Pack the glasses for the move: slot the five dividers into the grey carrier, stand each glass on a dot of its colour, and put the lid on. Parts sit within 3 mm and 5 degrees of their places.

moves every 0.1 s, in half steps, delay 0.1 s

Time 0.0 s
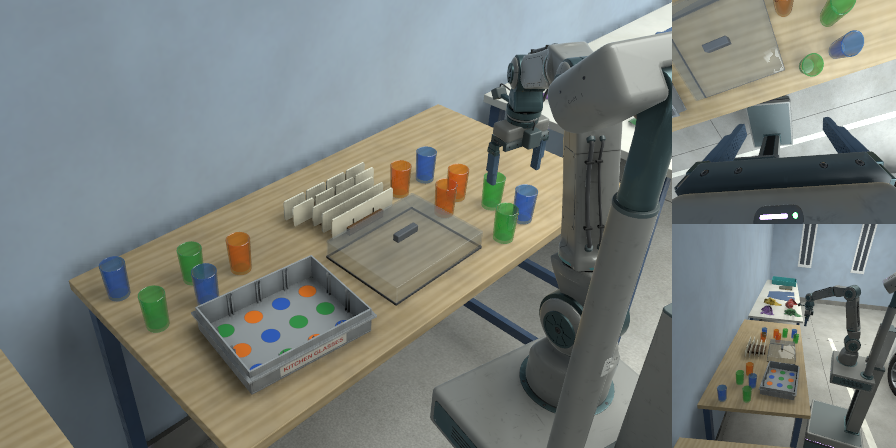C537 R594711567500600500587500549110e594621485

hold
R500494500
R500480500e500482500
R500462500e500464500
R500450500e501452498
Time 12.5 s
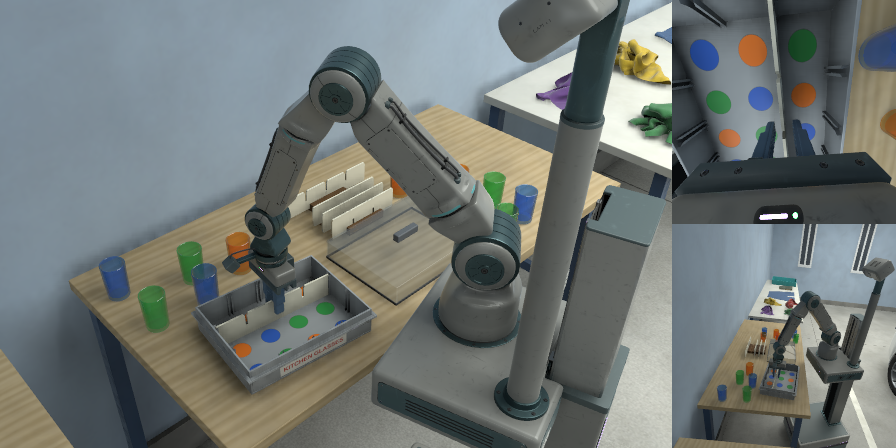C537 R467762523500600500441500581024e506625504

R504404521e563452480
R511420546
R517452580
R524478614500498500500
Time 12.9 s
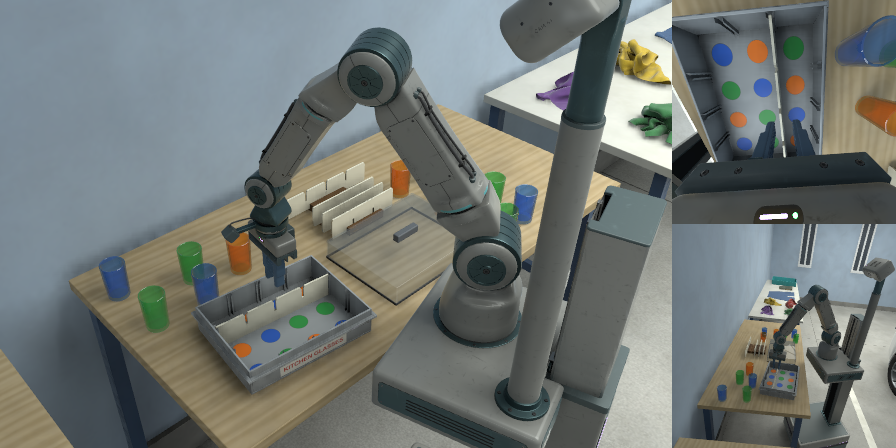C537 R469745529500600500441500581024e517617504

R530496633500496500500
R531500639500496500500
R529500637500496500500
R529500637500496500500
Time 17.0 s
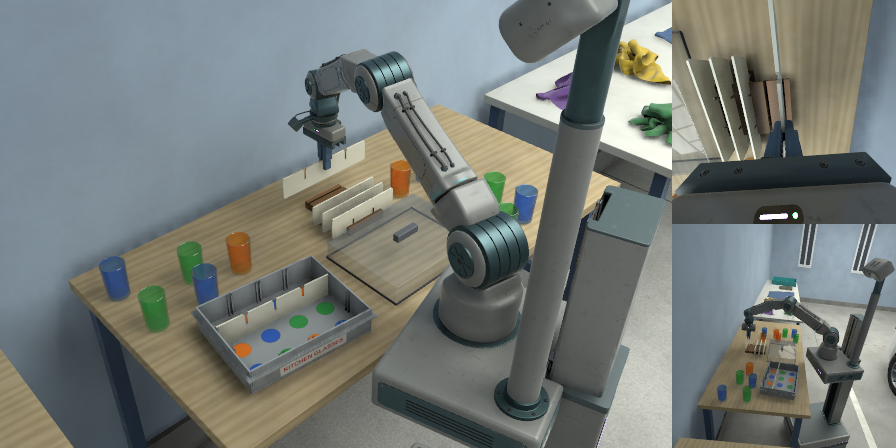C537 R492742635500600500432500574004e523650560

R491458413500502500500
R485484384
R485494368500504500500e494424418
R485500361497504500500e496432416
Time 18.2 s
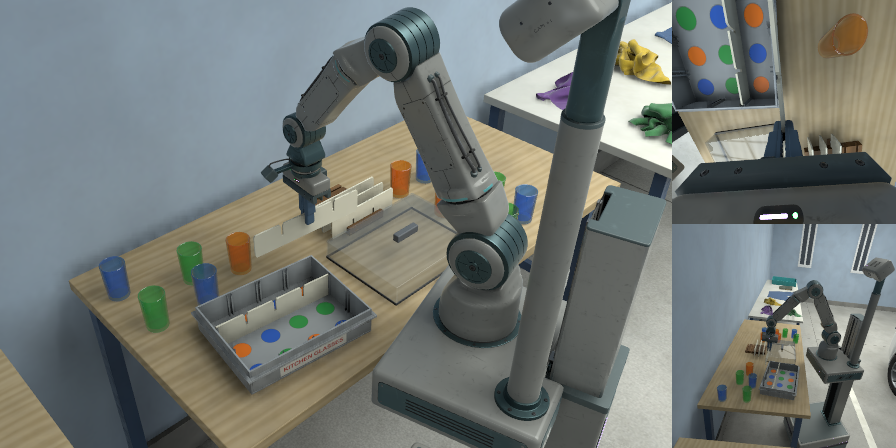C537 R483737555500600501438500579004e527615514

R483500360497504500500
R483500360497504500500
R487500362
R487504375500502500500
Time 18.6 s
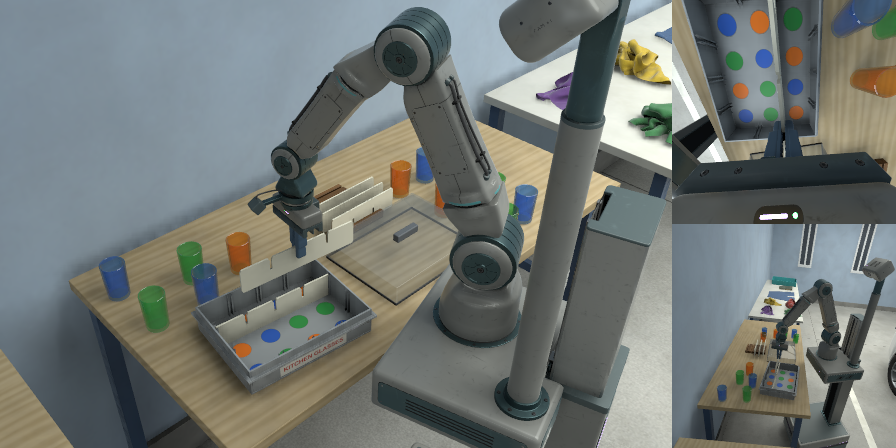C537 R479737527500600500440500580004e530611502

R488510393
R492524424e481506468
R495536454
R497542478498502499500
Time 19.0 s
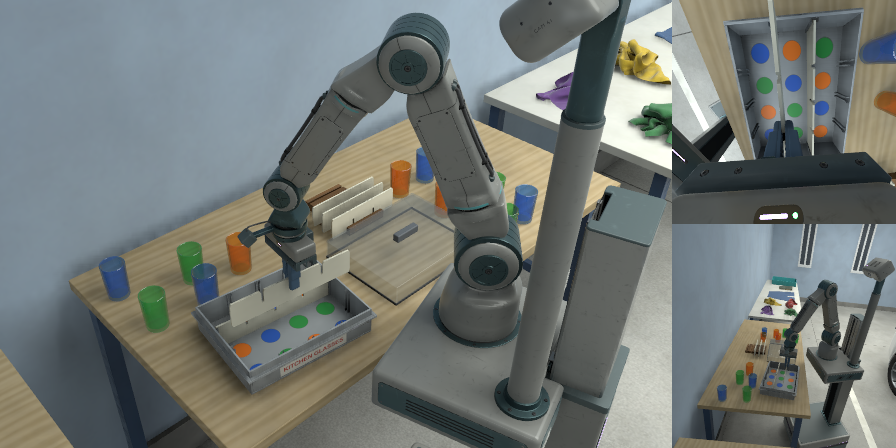C537 R478742510500600500441500581004e527612495

R498540493
R500526500
hold
hold
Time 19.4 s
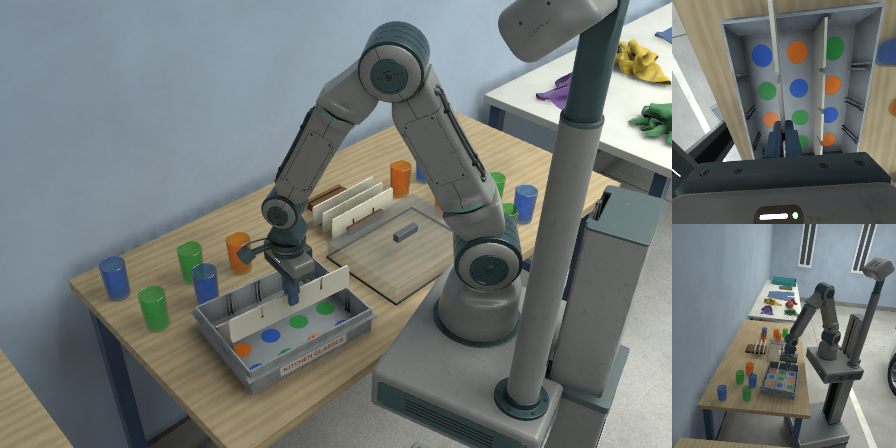C537 R477747509501600500442501581004e522614496

hold
hold
R500508500
R500516500502500501500
R500524500
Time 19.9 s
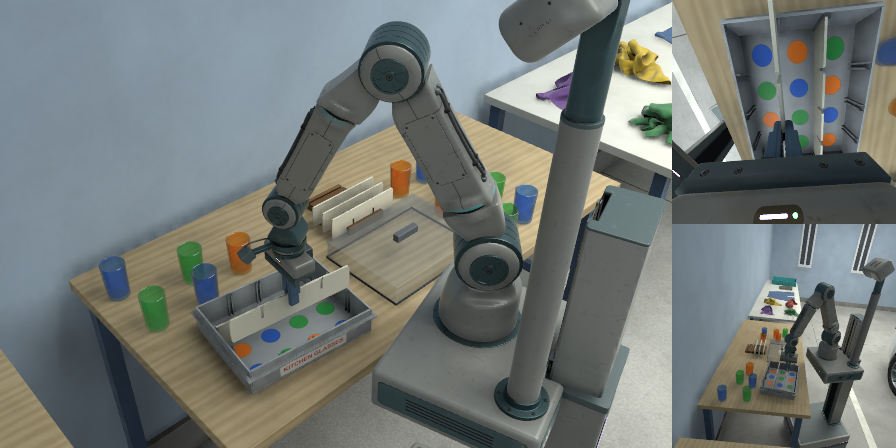C537 R478748509501600500442501581004e520615496

R499528502
R500540500
R500548500
R500554500
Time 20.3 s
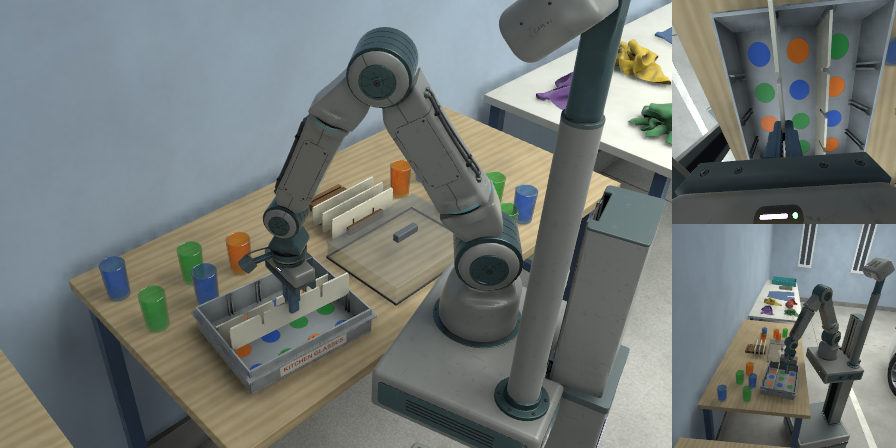C537 R477755509500600500441500581004e514619497

R500550500499500502500
R500540500
R500528500
R500514500
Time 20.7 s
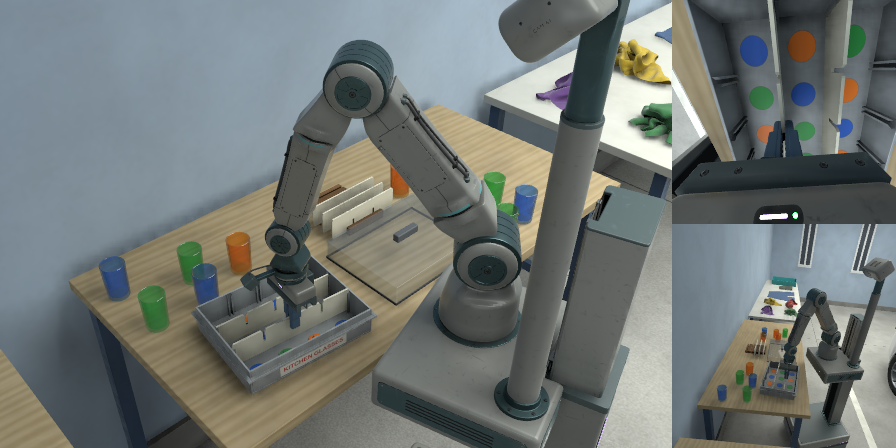C537 R477764509500600500441500581004e507624500

hold
hold
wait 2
R500504500500500500520
hold
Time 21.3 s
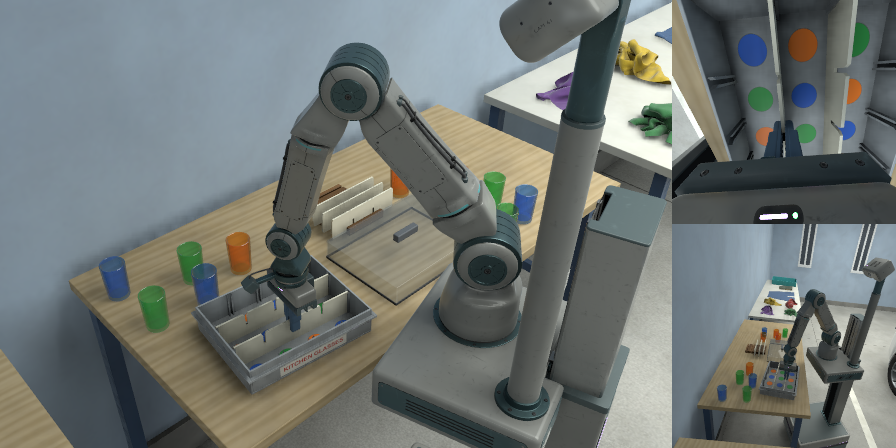C537 R477765509500600500441500581004e507624500

hold
hold
R500490500
R500474500
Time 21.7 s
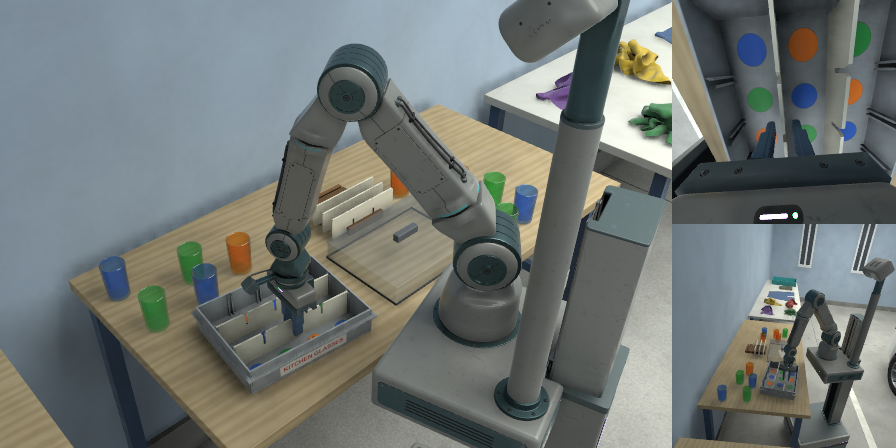C537 R477765509500600500441500581024e507624500

R500444500
R502410501
R505396514
R509408534
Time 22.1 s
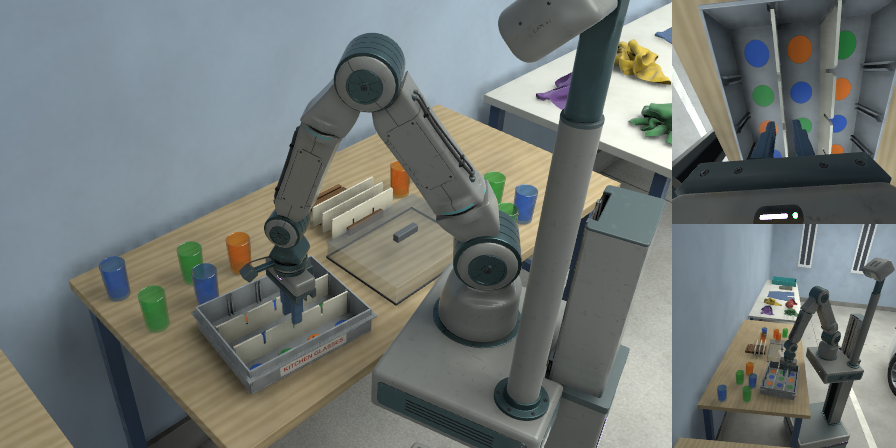C537 R477752509500600500441500581024e520615497

R516438568
R524470601501498498500
R531492624501496498500
R534500634500496500500e499508552
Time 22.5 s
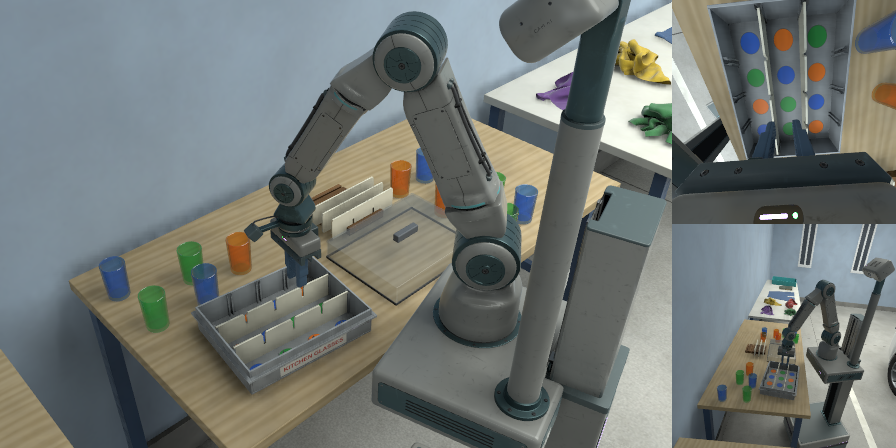C537 R481741525500600500441500580024e528612503

R535500637500496500500
R535500637500496500500
R535500637500496500500
R535500637501496498500
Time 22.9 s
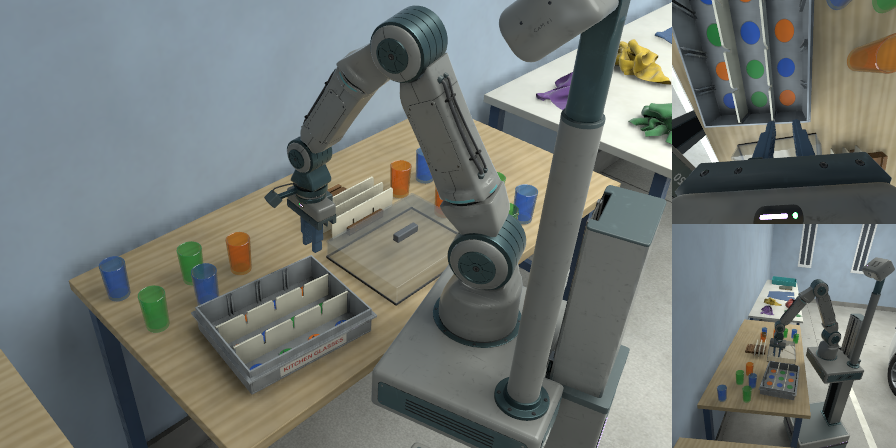C537 R488741552500600499438500579024e528615516

R533500635501494498500
R533500635
R535500637502496501500
R536498635502496501500
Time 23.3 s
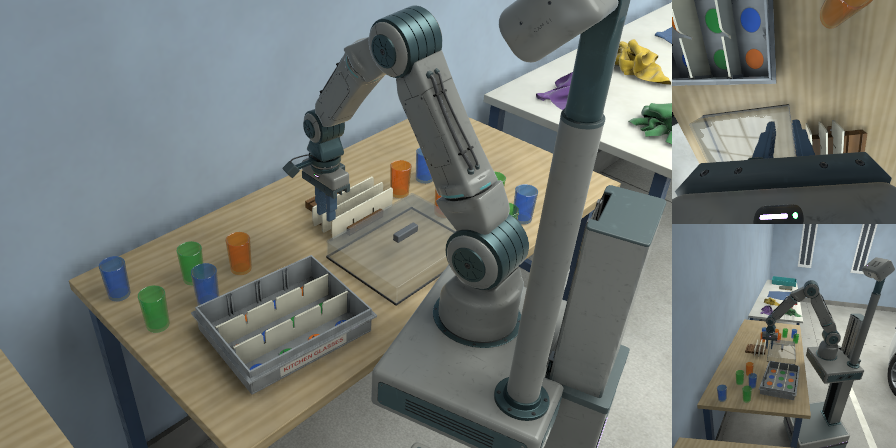C537 R495741580500600499436501577024e529620530

R534498634502496501500e501542568
R533500633501496498500
R532500630501496498500
R531500624502496501500
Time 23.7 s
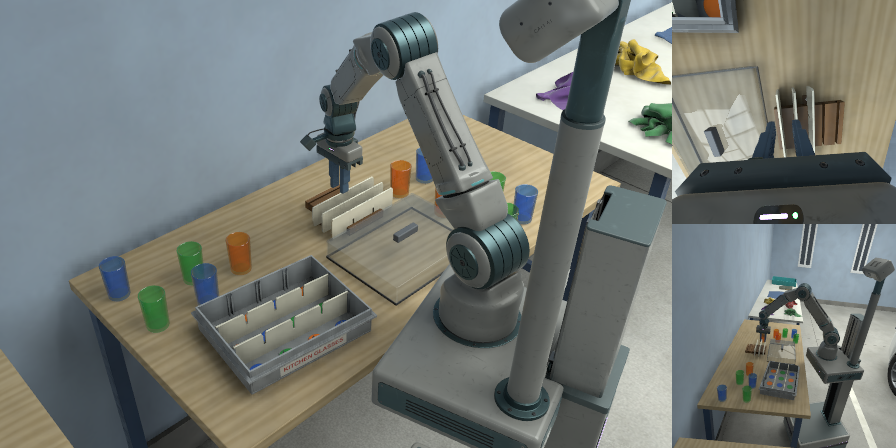C537 R503741607501600500433501575024e529630545

R527500603502498501500
R518500572
R508500539
hold
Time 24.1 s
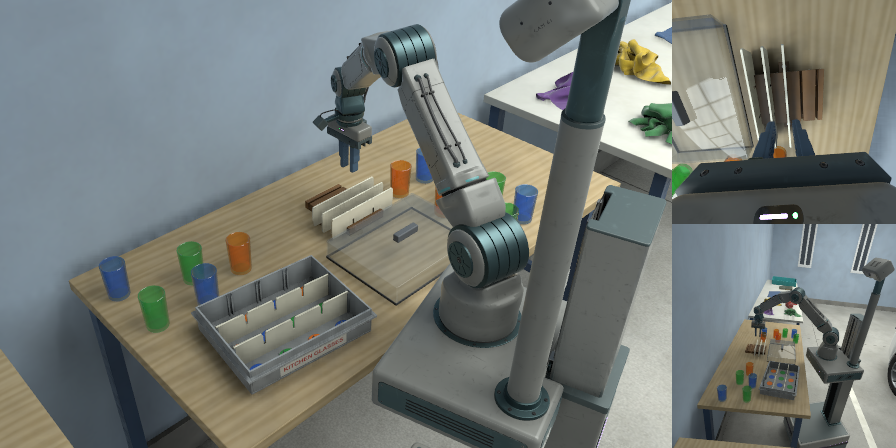C537 R508741626500600500433500574024e531638555

hold
hold
hold
hold
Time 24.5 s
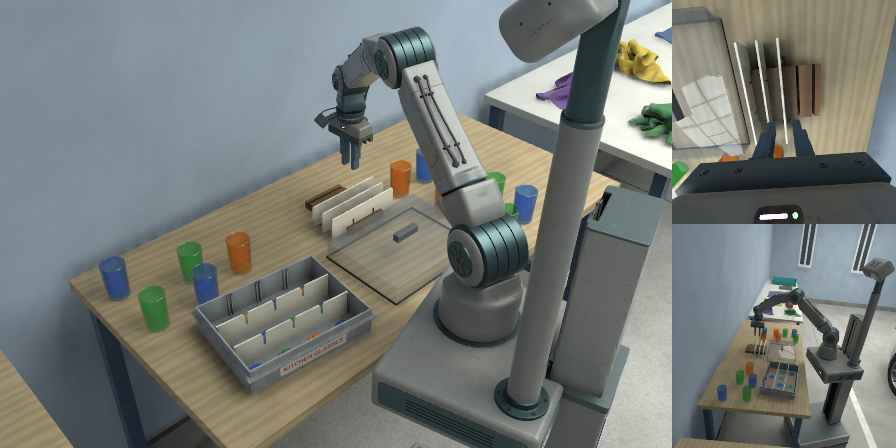C537 R508741627500600500433500574024e531638555

R495514496
R490532493
R484560485
R479578481
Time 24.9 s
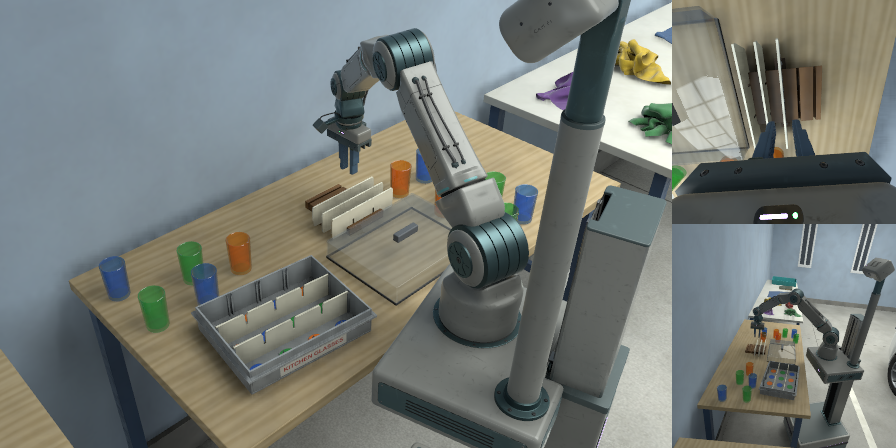C537 R506747626500600500433500574024e530640556

R483580482
R489568492
R497552498
R500540500
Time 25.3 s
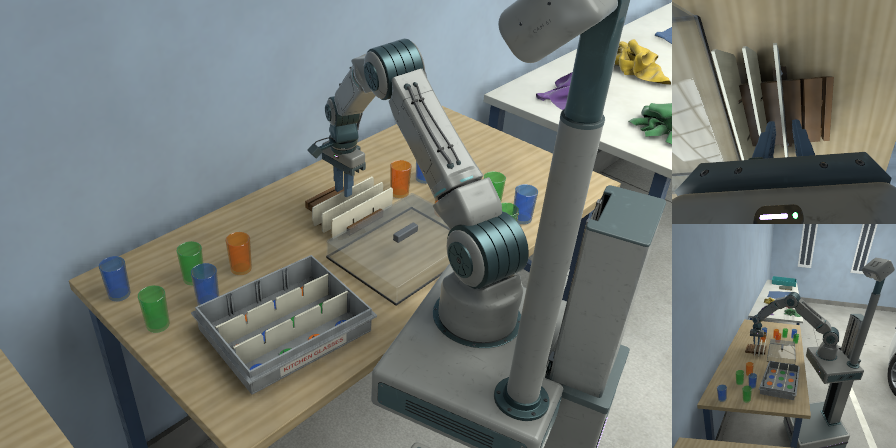C537 R503762623500600500433500574024e526647560

R500522500
R500508500500500500476
hold
hold
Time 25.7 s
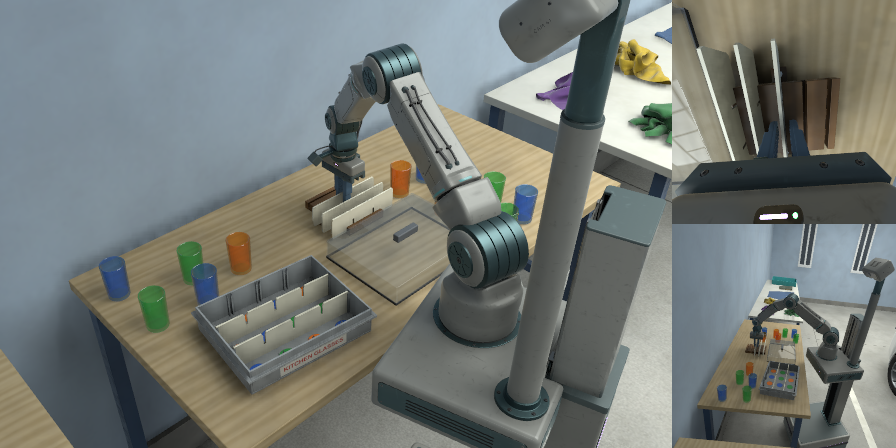C537 R503764623500600500433500574003e526648561

hold
R500498500
R501484498
R501464498
R500440500e504468478
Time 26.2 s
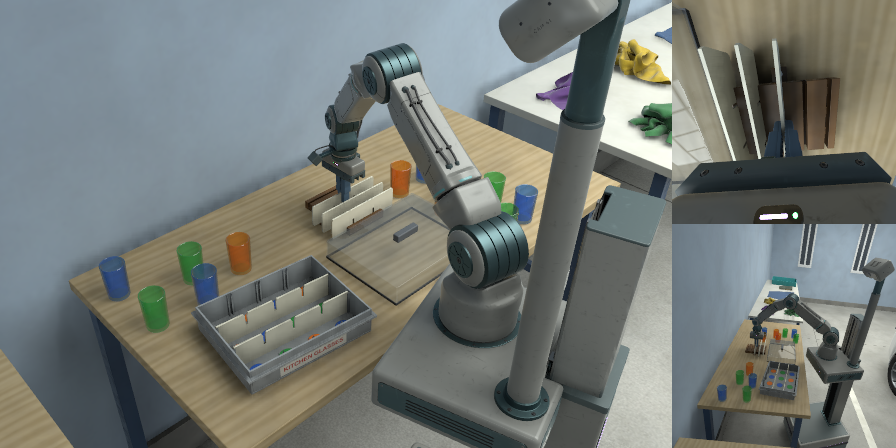C537 R503763623500600500433500574003e527646560

R501420498e506460472
R499400494e512448461
R496392482500502500500
R492406451500514500500
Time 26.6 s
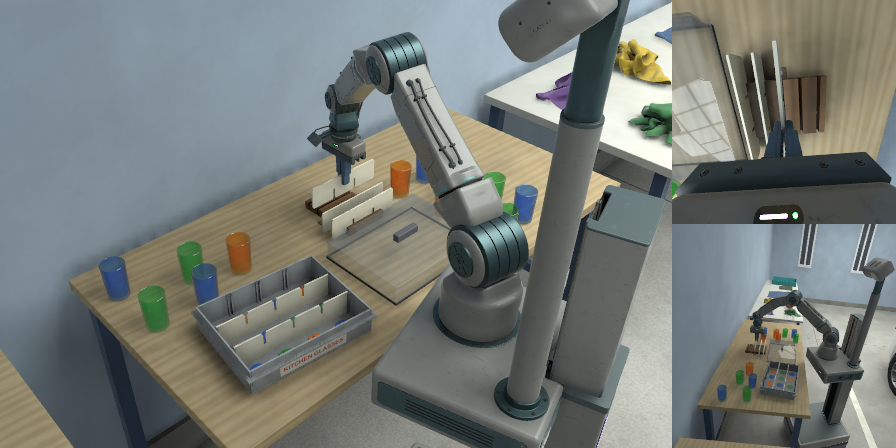C537 R503745623500600500433500574003e529636552

R488428420500530500500
R483446397500548500500
R481456390497560500500
R481462390497566500500
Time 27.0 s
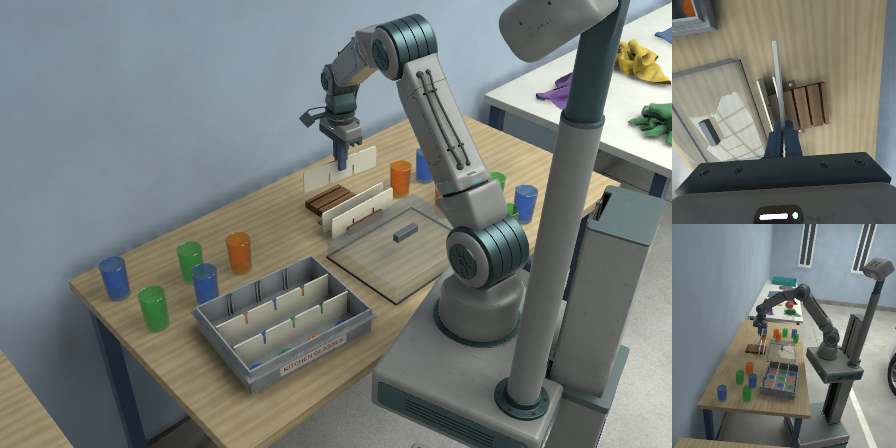C537 R501731606500600501453499588003e529623535

R481466393497566500500
R481466393498566499500
R481468390498564499500
R479478382500560500500
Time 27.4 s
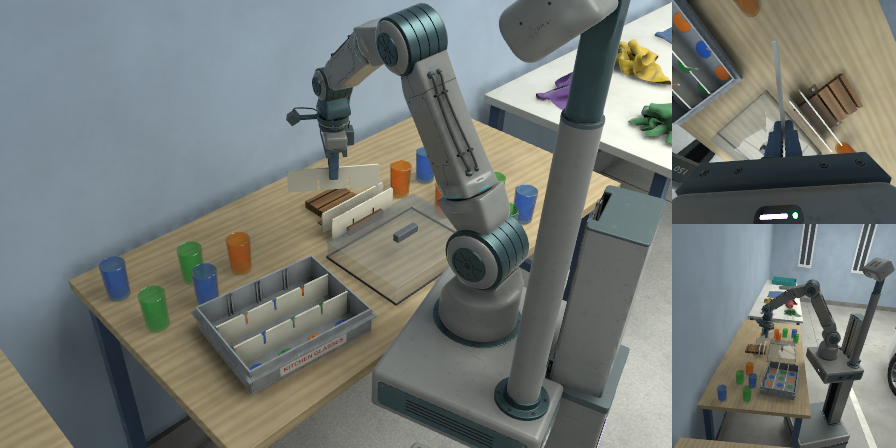C537 R497724584500600500498500600003e532614518

R478490373500554500500
R479508369497554500500
R478522373497556500500
R480538384498560499500
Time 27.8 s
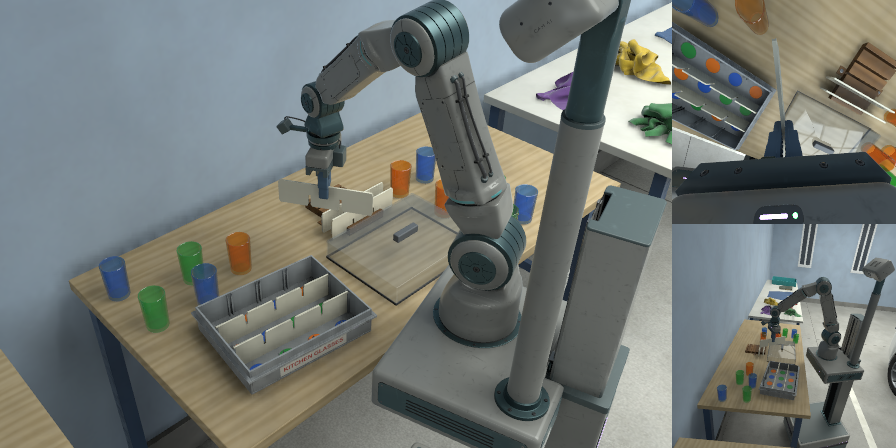C537 R492723558500600500537500593003e537609505

R479546391500562500500
R481554396499562502500
R483558400499556502500e468508466
R486564422499540502500
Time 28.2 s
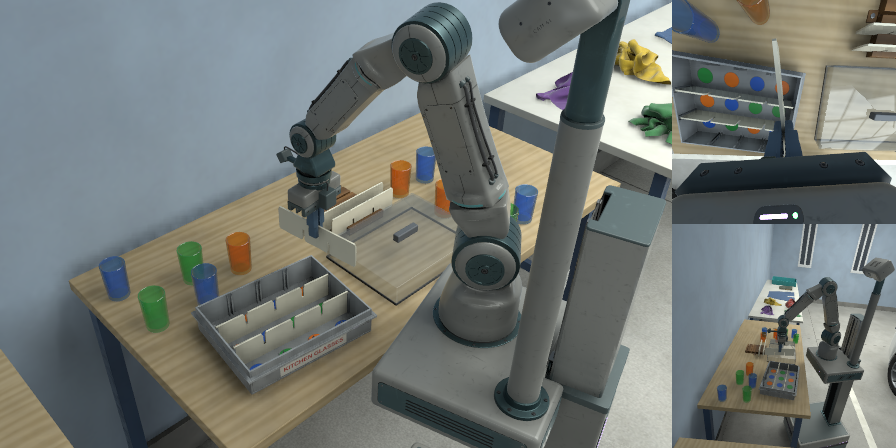C537 R488733536500600500572500569003e533609498

R490566450500520500500
R495558476500508500500
R499544492
R501524498
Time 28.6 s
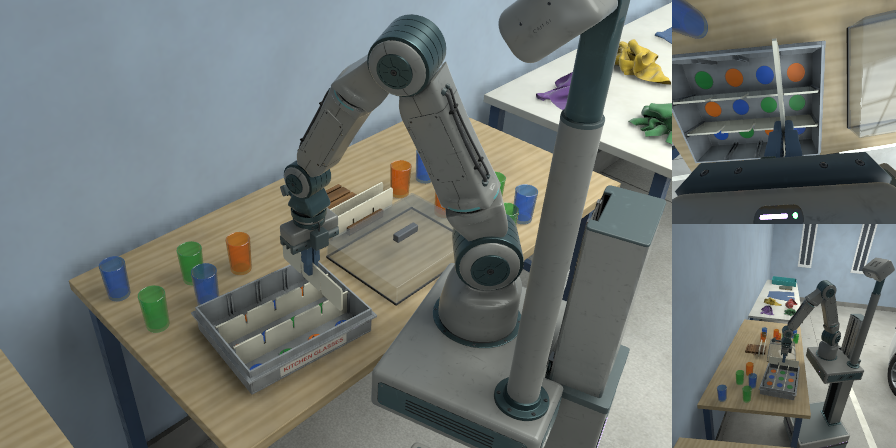C537 R487745526500600500581499558003e524613497

hold
hold
hold
hold
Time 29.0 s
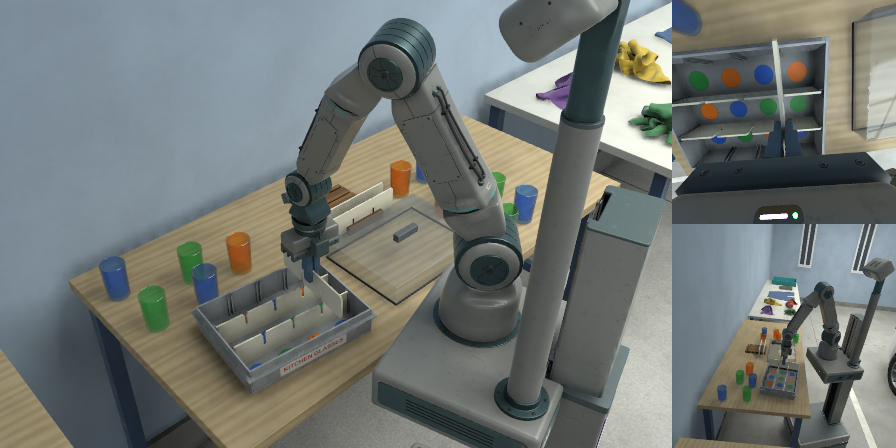C537 R487747526500600500581500558003e523614497

R499508502
R499516502
R497524500
R500528500
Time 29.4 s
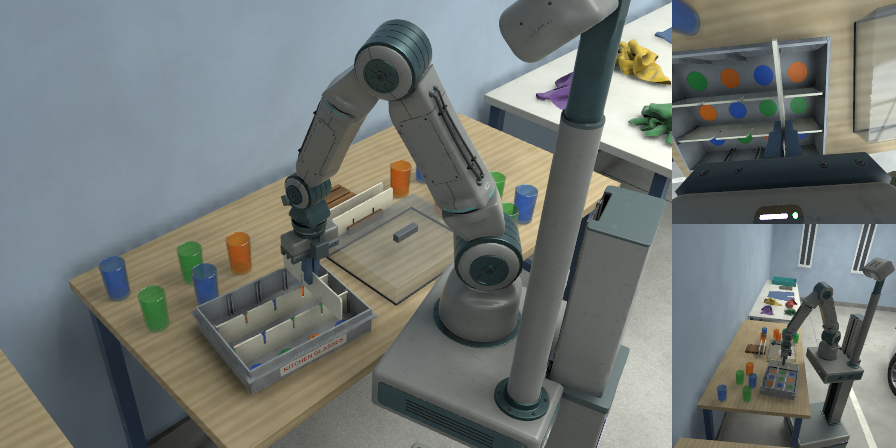C537 R486750526500600500581500558003e520615499

R500538500
R500548500
R500554500
R500550500499500502500
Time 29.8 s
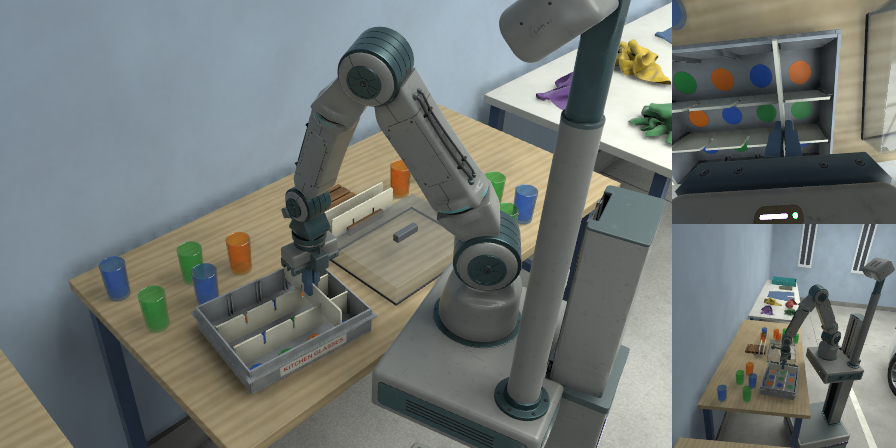C537 R486759526500600500581500558003e513620503

R500540500
R500528500
R500514500
hold
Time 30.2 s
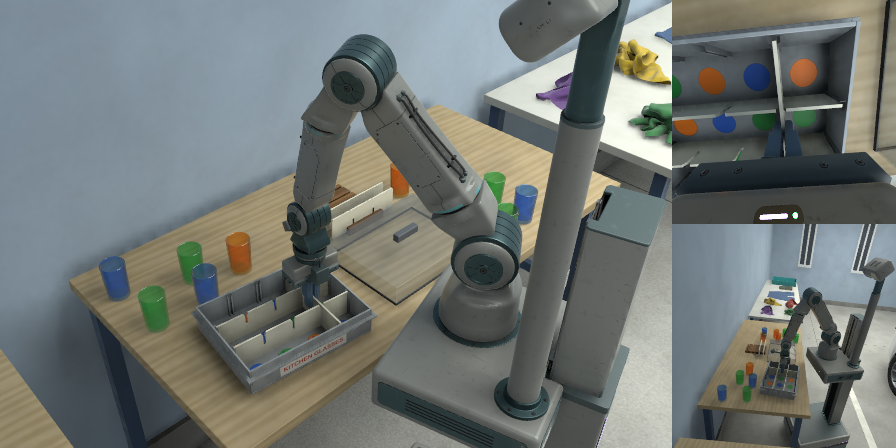C537 R486765526500600500581500559003e509624507

hold
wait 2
R501504498500500500521
hold
R500502500
